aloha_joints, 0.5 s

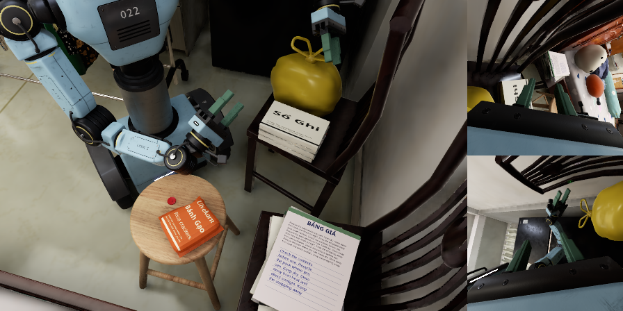R joints 20 -5 -32 81 -59 66 -5, 365 147 744, -18 88 45, 1 45 -89, 58. L joints -52 65 60 123 94 -46 27, 393 444 780, 77 -33 -54, 6 -82 57, 39. Torso joints 20. Camera 874 -159 1387, -47 29 -83, 51 86 1
[-0.916, 1.139, 1.040, 2.149, 1.632, -0.803, 0.473, 0.35, 0.345, -0.090, -0.558, 1.417, -1.037, 1.160, -0.096, 0.53, 0.020]

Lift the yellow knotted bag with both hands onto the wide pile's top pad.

[-0.800, 1.074, 1.166, 1.745, 2.050, -1.354, 0.083, 0.33, 0.290, -0.162, -0.813, 1.467, -1.240, 0.875, 0.261, 0.34, 0.020]
